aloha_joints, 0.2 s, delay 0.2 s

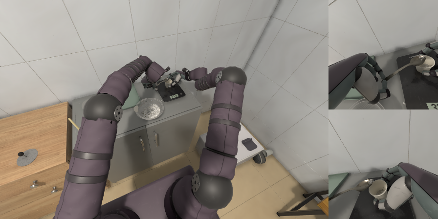R joints 29 46 -4 83 -105 -39 113, 744 -369 46, 18 72 -67, 97 -24 0, 40, tips 15 12 140, 24 68 140, 6 66 141, -9 32 67, -22 32 60. L joints -40 67 -12 51 142 -47 -104, 693 -235 81, 6 -20 -98, -95 -32 1, 0, tips 17 -31 121, 17 -50 123, 7 -36 69, -9 -35 60, -22 -34 54. Torso joints 453. Camera 45 -33 692, 58 -25 -77, -39 -92 0
[-0.698, 1.170, -0.213, 0.897, 2.479, -0.820, -1.819, 0.00, 0.017, -0.031, 0.121, 0.017, -0.050, 0.123, 0.007, -0.036, 0.069, -0.009, -0.035, 0.060, -0.022, -0.034, 0.054, 0.507, 0.801, -0.075, 1.455, -1.829, -0.680, 1.973, 0.35, 0.015, 0.012, 0.140, 0.024, 0.068, 0.140, 0.006, 0.066, 0.141, -0.009, 0.032, 0.067, -0.022, 0.032, 0.060, 0.453]

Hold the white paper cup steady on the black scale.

[-0.674, 1.243, -0.170, 0.764, 2.457, -0.870, -1.821, 0.00, 0.017, -0.033, 0.120, 0.018, -0.046, 0.121, 0.007, -0.036, 0.069, -0.009, -0.035, 0.060, -0.022, -0.034, 0.054, 0.507, 0.801, -0.076, 1.455, -1.831, -0.682, 1.975, 0.33, 0.015, 0.014, 0.140, 0.024, 0.068, 0.140, 0.006, 0.065, 0.140, -0.009, 0.032, 0.068, -0.022, 0.032, 0.060, 0.452]
